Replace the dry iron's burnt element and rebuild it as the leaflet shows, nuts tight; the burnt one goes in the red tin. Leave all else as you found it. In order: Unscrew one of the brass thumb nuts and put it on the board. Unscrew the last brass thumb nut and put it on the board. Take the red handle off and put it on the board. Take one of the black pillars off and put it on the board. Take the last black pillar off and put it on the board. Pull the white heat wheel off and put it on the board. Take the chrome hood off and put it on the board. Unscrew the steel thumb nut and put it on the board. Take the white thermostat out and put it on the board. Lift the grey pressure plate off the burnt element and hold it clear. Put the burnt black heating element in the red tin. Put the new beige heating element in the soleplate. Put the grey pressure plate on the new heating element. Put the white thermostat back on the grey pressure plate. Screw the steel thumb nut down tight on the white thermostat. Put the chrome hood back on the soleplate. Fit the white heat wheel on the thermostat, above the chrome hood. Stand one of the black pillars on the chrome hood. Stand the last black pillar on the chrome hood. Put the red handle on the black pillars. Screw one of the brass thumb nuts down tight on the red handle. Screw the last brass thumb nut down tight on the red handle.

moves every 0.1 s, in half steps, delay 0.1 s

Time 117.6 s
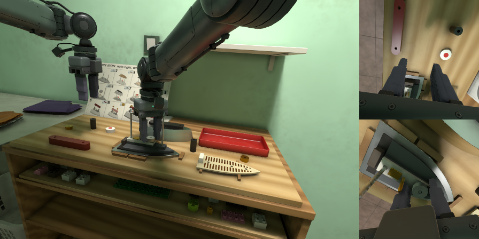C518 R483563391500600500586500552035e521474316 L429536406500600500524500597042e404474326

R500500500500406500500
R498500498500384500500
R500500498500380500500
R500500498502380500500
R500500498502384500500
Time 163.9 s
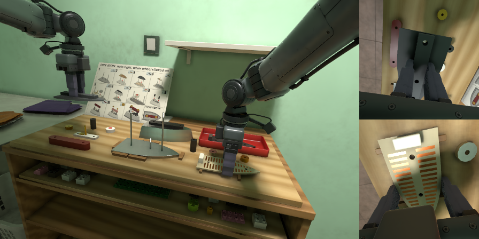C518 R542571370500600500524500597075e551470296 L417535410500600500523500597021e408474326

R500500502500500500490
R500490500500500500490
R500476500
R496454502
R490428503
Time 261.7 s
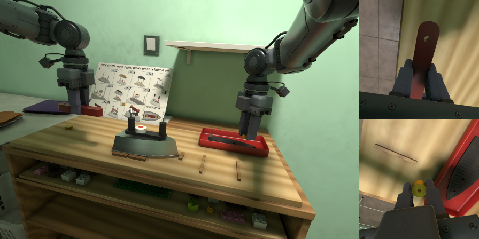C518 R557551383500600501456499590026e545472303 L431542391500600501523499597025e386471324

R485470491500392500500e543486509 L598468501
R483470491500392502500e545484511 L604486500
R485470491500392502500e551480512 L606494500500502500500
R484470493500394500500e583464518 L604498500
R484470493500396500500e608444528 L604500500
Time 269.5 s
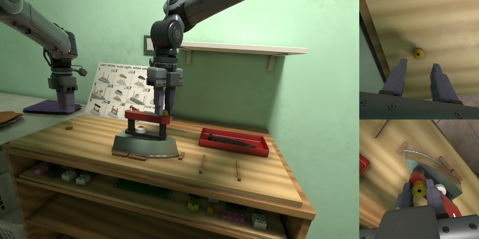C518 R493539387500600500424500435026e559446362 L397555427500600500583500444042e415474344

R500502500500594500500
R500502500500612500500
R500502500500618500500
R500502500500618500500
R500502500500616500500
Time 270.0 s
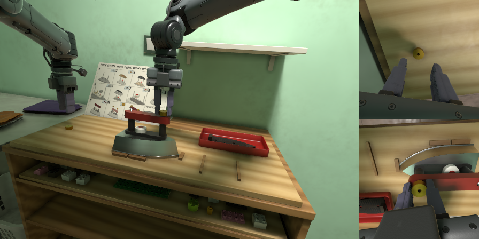C518 R493539387500600500402500521026e557452355 L397555426500600500583500444042e415474344

R500502500500618500500
R500502500500618500500e493514483
R500502500500618500500
R500502500500618500500e497506492
R500502500500616500500
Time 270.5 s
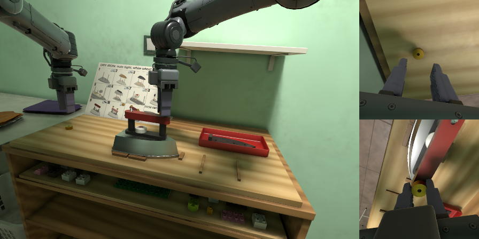C518 R493539387500600500477500597026e555458349 L397555426500600500583500444042e415474344

R500502500500616500500e493510485
R500502500500618500500e497508490
R500502500500618500500e498504496
R500502500500618500500e495508490
R500502500500618500500e497506490
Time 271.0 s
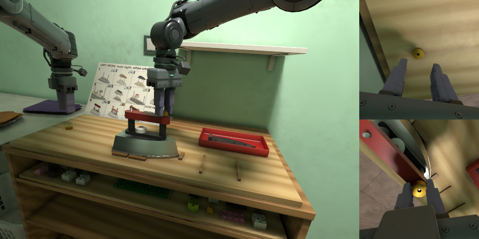C518 R493539387500600500584500555026e553460346 L397555426500600500583500444042e415474344

R500502500500618500500
R500502500500614500500e488518477
R500502500500596500500e497508492
R500502500500572500510
R500502500500540500509
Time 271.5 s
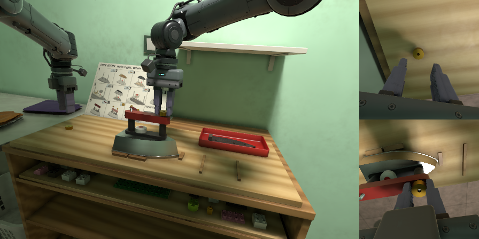C518 R493539387500600500595500469026e551462343 L397555426500600500583500444042e415474344

hold
R500500500500494500500
R500496502502478500500e511488513
R498496502502440500500e532458550
R500498502500402500500e539436577
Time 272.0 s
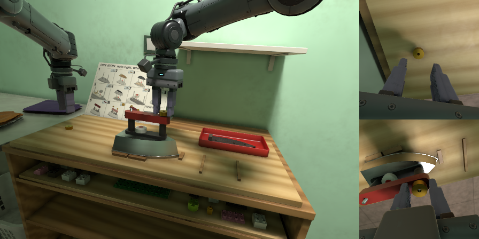C518 R493539387500600501596500471035e552462343 L397555426500600500583500444042e415474344

R506500502498386500500
R502500498498384500500e515464541
R498502496500384500500
R500500500500382500500
R502500502500382500500
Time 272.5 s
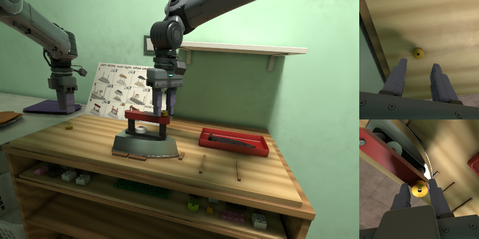C518 R493540387500600500571500571035e558450358 L397555426500600500583500444042e415474344

R500500502500382500500e502466534
R500500500500384500500
R500498500500384500500
R500498498498382500500
R498500500500382500500
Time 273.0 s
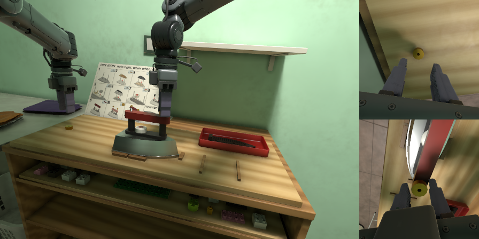C518 R493539387500600500467500594035e559441366 L397555426500600500583500444042e415474344

R498500502500382500500
R500500500500384500500
R500500500500384500500
R500500500500382500500
R500498500500384500500
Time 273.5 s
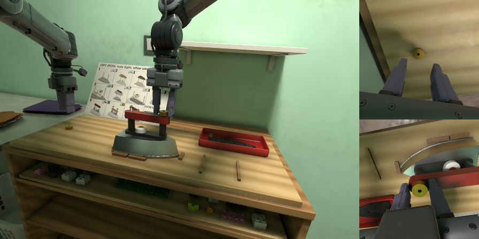C518 R493540387500600500401500511035e556432374 L397555426500600500583500444042e415474344

R500500500500384500500
R500500500500382500500
R500500500500382500500e472456530
R500500500498384500500
R500500500498384500500e479474517
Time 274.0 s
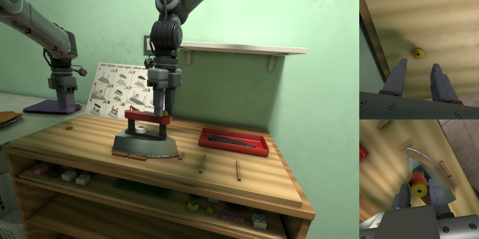C518 R493540387500600500447500415035e550422382 L397555426500600500583500444042e415474344

R500500500500384500500e496494504
R500500498500384500500e500496502
R500500500500382500500
R500498500500390500465
R500498500500432500500e487484509
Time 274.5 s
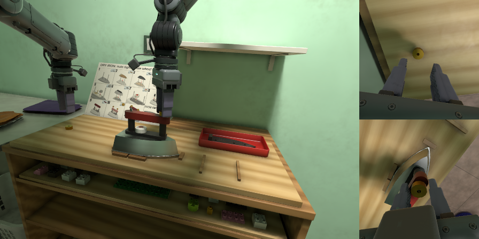C518 R493540387500600500553500415035e545417386 L397555426500600500583500444042e415474344

R500500500500476500500
hold
Re506504496
hold
hold
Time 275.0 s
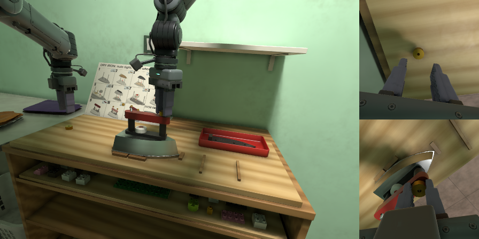C518 R493539387500600500569500427024e544415387 L397555426500600500583500444042e415474344

hold
hold
R500500500500550500500e530534480
R500500500500600500500
R500500500500616500500
R500500500500616500500
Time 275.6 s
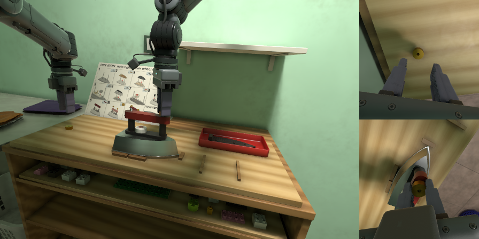C518 R493539387501600500527500404024e549421383 L397555426500600500583500444042e415474344

R500500500500616502500
R500500500500618502500
R500500500500618500500
R500500500500616500500
R500500500500618500500
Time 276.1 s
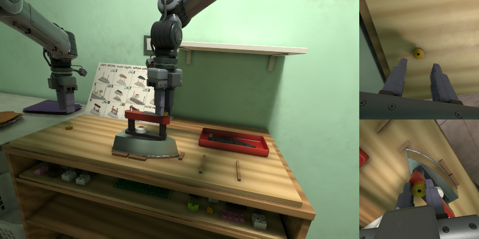C518 R493539387500600500418500442024e557434373 L397555426500600500583500444042e415474344

R500500500500618500500
R500500500500618500500e508526475
R500500500500616500500
R500500500500616500500
R500500500500618500500
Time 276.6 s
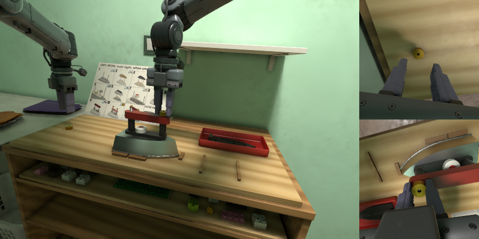C518 R493539387500600500408500538024e558441367 L397555426500600500583500444042e415474344

R500500500500618500500
R500500500500616500500
R500500500500616500500
R502500500500618500500e496526474
R502500500500618500500
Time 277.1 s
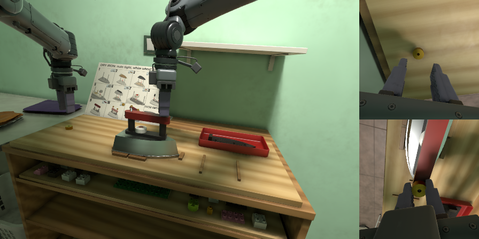C518 R493540387500600500495500600024e558450357 L397555426500600500583500444042e415474344

R502500500500618500500
R502500500500616500500
R500500500500618500500
R500500500500618500500
R500500500500616500500
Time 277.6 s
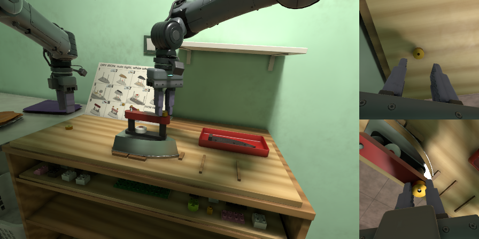C518 R493540387500600500593500538024e554459347 L397555426500600500583500444042e415474344

R500500500500616500500
R500500500500610500500
R500500500500576500500
R500500498500536500511e496502496
R500500498500514500500
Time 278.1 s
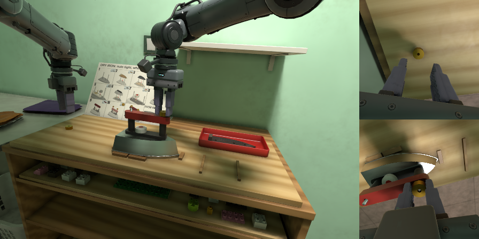C518 R493540387500600500592500461024e550464341 L397555426500600500583500444042e415474344

hold
R500500500500494500500
R500500500500478500500
R498498502500440500500e528464550
R498498500500402500500e542436579
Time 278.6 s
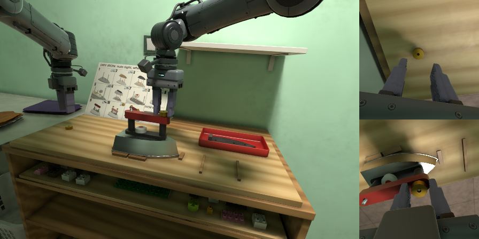C518 R493540387500600500596500471035e551463342 L397555426500600500583500444042e415474344

R506500502500386500500
R504502498498382500500e517462541
R500500498498382500500
R500498502500384500500
R500500500500384500500
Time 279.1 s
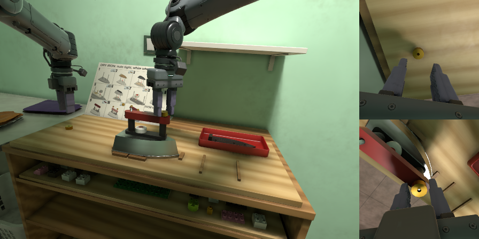C518 R493540387500600500570500571035e558451357 L397555426500600500583500444042e415474344

R500500500500382500500
R500500500500382500500e502466534
R500500500500384500500
R500498500500384500500
R498498500500384500500
